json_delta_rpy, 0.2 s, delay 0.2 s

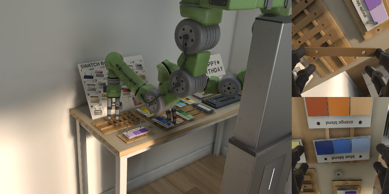R 432 21 45, 0 0 -100, -100 -3 0, 125, tips 18 -70 147, 18 70 146, -18 71 147, -18 -70 146. L 519 259 90, 0 0 -100, -84 54 0, 116, tips 18 66 146, 18 -66 146, -18 -55 148, -18 56 148. Base. Camera -585 902 711, 73 -56 -39, -59 -81 4

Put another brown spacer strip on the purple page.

{"left": {"position": {"x": -15.2, "y": -12.6, "z": 0.0}, "rotation": {"roll": 0.0, "pitch": -0.3, "yaw": -11.4}, "grip": 0.80, "index": {"index_x": 0.0, "index_y": -1.3, "index_z": -0.2}, "middle": {"middle_x": 0.0, "middle_y": -1.6, "middle_z": 0.0}, "ring": {"ring_x": 0.0, "ring_y": 1.5, "ring_z": -0.5}}}
